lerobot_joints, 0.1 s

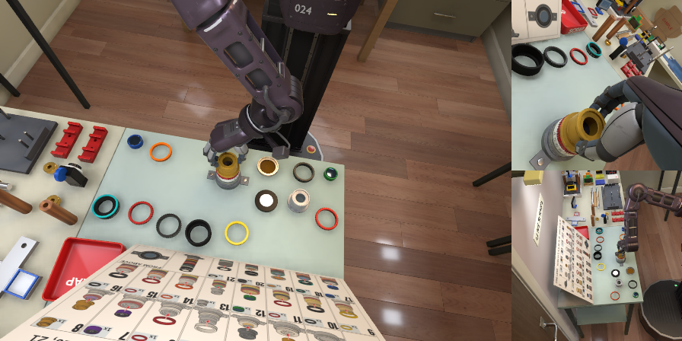R joints 115 13 -142 116 87 -75 170, 426 -136 90, 0 0 -100, 25 -97 0, 37, tips 14 13 105, 20 64 106, 5 62 105, -9 36 47, -18 35 43. Torso joints 669. Base. Camera 712 -69 621, -46 0 -89, -16 98 8
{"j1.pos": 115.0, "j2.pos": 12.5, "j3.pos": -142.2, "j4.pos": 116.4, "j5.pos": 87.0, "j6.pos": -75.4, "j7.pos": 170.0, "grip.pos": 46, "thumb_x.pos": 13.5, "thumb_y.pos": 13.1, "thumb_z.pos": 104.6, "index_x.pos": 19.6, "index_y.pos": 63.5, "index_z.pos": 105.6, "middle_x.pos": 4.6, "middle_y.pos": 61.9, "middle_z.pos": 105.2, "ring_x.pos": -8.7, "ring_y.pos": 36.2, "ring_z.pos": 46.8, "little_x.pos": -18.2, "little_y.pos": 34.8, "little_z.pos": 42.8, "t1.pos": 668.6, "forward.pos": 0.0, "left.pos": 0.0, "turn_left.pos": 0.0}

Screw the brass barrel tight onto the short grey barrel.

{"j1.pos": 115.2, "j2.pos": 12.7, "j3.pos": -142.3, "j4.pos": 116.9, "j5.pos": 86.1, "j6.pos": -75.2, "j7.pos": 169.3, "grip.pos": 53, "thumb_x.pos": 13.5, "thumb_y.pos": 9.1, "thumb_z.pos": 104.6, "index_x.pos": 19.6, "index_y.pos": 67.5, "index_z.pos": 105.6, "middle_x.pos": 4.6, "middle_y.pos": 65.9, "middle_z.pos": 105.2, "ring_x.pos": -9.0, "ring_y.pos": 35.6, "ring_z.pos": 47.3, "little_x.pos": -17.9, "little_y.pos": 34.8, "little_z.pos": 42.9, "t1.pos": 668.6, "forward.pos": 0.0, "left.pos": 0.0, "turn_left.pos": 0.0}
